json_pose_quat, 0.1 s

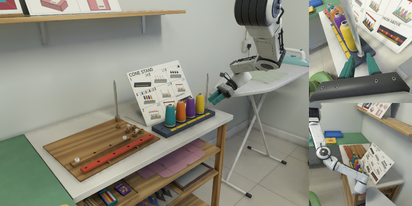R 563 -439 877, 58 58 -57, 70 -71 0, 37. Base. Camera 218 853 1396, 45 -81 -38, -88 -48 -2
{"arm": {"position": [0.563, -0.439, 0.877], "rotation": [0.175, -0.820, -0.336, -0.429], "gripper": 0.037}, "base": [0.000, 0.000, 0.000]}

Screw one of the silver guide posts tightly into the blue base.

{"arm": {"position": [0.566, -0.436, 0.874], "rotation": [0.174, -0.820, -0.336, -0.428]}}
